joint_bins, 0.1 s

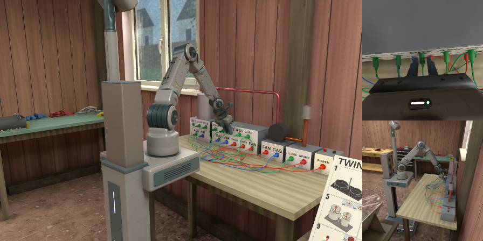R joints -22 39 -20 109 42 5 -24, 652 45 115, 50 -6 -86, -12 -99 0, 22. Torso joints 569. Base. Camera -765 -891 522, 71 67 -19, 68 -73 -2

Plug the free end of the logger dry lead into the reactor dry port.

125 128 125 128 128 131 129 60 128 128 128 128
